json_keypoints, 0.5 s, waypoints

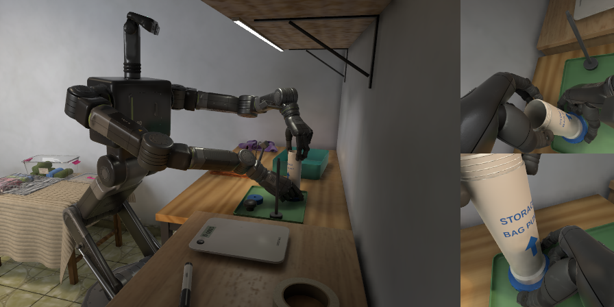R 622 198 19, 15 68 -72, 98 -21 0, 49, tips 17 3 125, 16 90 126, 6 45 63, -10 43 56, -22 42 51. L 624 208 168, 0 1 -100, -83 56 0, 47, tips 16 -15 125, 24 -77 125, 6 -78 125, -10 -43 56, -22 -42 51. Base. Camera 1055 -818 437, -55 80 -24, 82 57 1
{"right": {"points": [604.1, 116.5, 105.2, 587.9, 205.5, 19.1, 655.6, 190.9, 19.2], "thumb": [17.1, 3.4, 124.6], "index": [15.7, 90.3, 125.6], "middle": [6.0, 44.9, 63.0], "ring": [-10.0, 43.3, 55.6], "little": [-22.1, 42.0, 50.6]}, "left": {"points": [623.2, 206.6, 288.0, 595.8, 226.4, 168.1, 651.6, 188.9, 168.0], "thumb": [16.2, -15.0, 124.6], "index": [23.6, -76.9, 125.3], "middle": [5.7, -77.7, 125.4], "ring": [-10.4, -42.7, 55.7], "little": [-22.0, -42.0, 50.7]}, "base": [0.0, 0.0, 0.000]}

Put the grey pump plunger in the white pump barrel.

{"right": {"points": [603.6, 114.0, 108.3, 585.1, 203.5, 22.2, 657.1, 188.1, 22.3], "thumb": [16.2, 0.1, 124.6], "index": [15.8, 93.2, 125.6], "middle": [6.0, 44.4, 70.6], "ring": [-10.0, 40.7, 60.3], "little": [-21.6, 39.9, 54.2]}, "left": {"points": [623.0, 206.2, 293.0, 591.2, 229.0, 173.1, 655.9, 185.5, 173.0], "thumb": [15.4, -9.7, 124.6], "index": [23.6, -83.1, 125.3], "middle": [5.7, -82.4, 125.4], "ring": [-10.4, -41.0, 63.4], "little": [-21.7, -39.6, 57.1]}}
